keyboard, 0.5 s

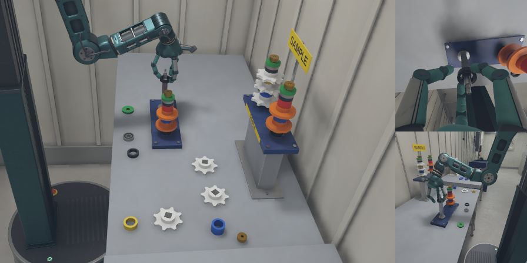R -46 822 1382, -2 100 -2, -47 -2 -88, 41, tips 0 -26 152, 26 15 154, -26 15 154. Base. Camera 995, 5 62 78, 100 -9 0

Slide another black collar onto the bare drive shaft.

> f36 w1 k12 j7 x15
